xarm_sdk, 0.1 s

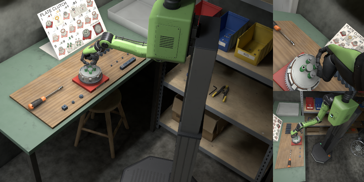R 489 -248 963, 0 0 -100, 96 -27 0, 0, tips 12 37 107, 25 54 109, 7 44 70, -10 41 62. Base. Camera -66 1304 2317, 13 -71 -69, -98 -21 4
arm.set_servo_cartesian([489.2, -248.0, 963.4, 179.9, -0.1, 74.1])
arm.set_gripper_position(0)
arm.move_thumb(12.2, 36.8, 106.9)
arm.move_index(25.0, 53.5, 108.7)
arm.move_middle(6.7, 44.5, 70.1)
arm.move_ring(-10.2, 41.2, 62.1)
base.move(0.0, 0.0, 0.0)

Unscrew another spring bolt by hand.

arm.set_servo_cartesian([488.6, -248.4, 962.0, 180.0, 0.0, 74.1])
arm.move_thumb(7.6, 35.3, 105.9)
arm.move_index(27.0, 55.5, 107.6)
arm.move_middle(6.6, 44.6, 69.4)
arm.move_ring(-10.2, 41.2, 61.3)
